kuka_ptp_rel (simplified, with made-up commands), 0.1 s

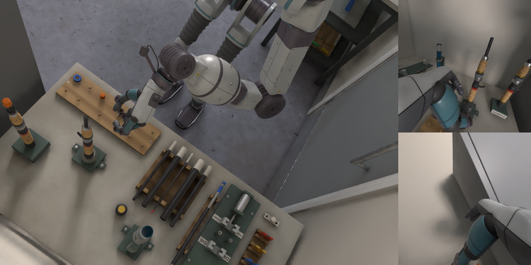R joints 90 62 -21 137 -121 78 -73, 585 -191 1483, 54 72 -43, 84 -48 25, 119, tips 21 -14 152, 30 130 154, 6 130 155. L joints 30 18 -33 132 -15 -85 94, 612 37 924, 48 -48 -74, -72 -69 -3, 15, tips 24 -34 133, 26 -83 135, 9 -54 93. Torso joints 485. Camera 930 294 1957, -41 -4 -91, -62 74 25

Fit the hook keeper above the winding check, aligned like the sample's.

L: PTP_REL {A1 -2.19, A2 -1.17, A3 -1.63, A4 -0.80, A5 -4.83, A6 0.08, A7 2.70}
L: GRIP(14.4)
